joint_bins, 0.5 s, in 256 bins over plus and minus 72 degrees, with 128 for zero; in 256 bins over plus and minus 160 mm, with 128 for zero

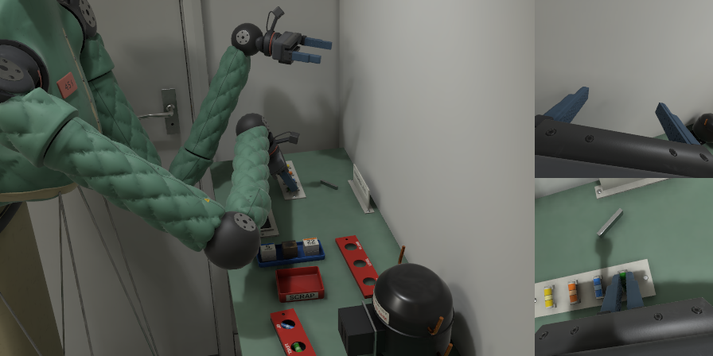R joints 56 11 -88 104 -153 89 80, 640 213 20, 48 9 -88, 19 -98 0, 9. L joints 18 -7 19 134 31 -76 155, 728 298 374, 96 -28 -11, -28 -96 3, 110. Torso joints 809. Camera 679 -1462 986, -6 87 -49, 100 4 -5

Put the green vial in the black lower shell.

132 132 130 135 136 125 117 17 128 128 128 128 128 128 128 255 128
